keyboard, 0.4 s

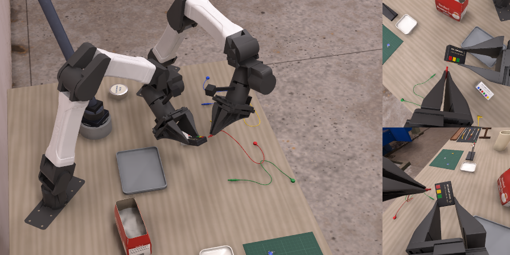R 1 1168 1278, 54 50 -68, -75 -8 -65, 34. L 61 1149 1285, -31 84 -45, -66 15 74, 5. Camera 1311, 0 66 75, 100 0 0

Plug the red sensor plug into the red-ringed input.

R> x10 L> a6 r2 s4 x5
